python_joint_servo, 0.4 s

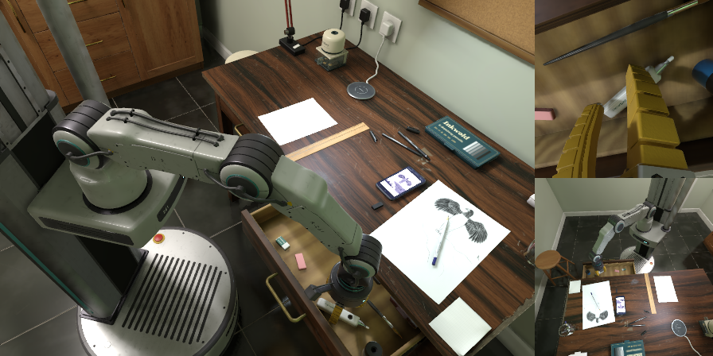R joints 8 77 57 46 -52, 603 -72 37, -1 0 -100, 69 -72 -1, 56. Torso joints 446. Camera 507 -424 891, -14 62 -77, 97 23 0
arm.servo_j([0.133, 1.349, 1.001, 0.799, -0.901])
arm.gripper.move(0.056)
torso.move(0.446)

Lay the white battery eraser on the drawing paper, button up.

arm.servo_j([0.133, 1.420, 0.938, 0.787, -0.901])
arm.gripper.move(0.055)
